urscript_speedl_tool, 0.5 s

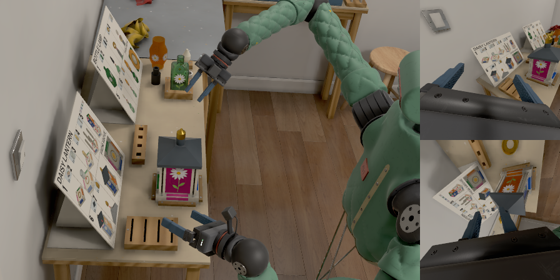R 44 1069 1552, -56 71 -43, 82 53 -20, 40. L 24 1077 1011, -78 11 62, 60 43 67, 110. Camera 2115, 6 63 78, 100 -9 0

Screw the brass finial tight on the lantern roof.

halt
